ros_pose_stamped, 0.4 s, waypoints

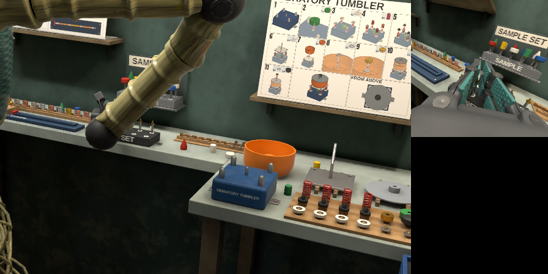R 480 51 90, 39 92 -1, 92 -39 -1, 9. Camera -31 -1448 520, 47 83 -30, 88 -47 8
pose: {position: {x: 0.4805, y: 0.0510, z: 0.0896}, orientation: {x: -0.593, y: -0.389, z: -0.586, w: 0.391}}
gripper: {position: 0.0086}

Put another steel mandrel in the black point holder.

pose: {position: {x: 0.4804, y: 0.0511, z: 0.0792}, orientation: {x: -0.593, y: -0.389, z: -0.586, w: 0.391}}
gripper: {position: 0.0000}
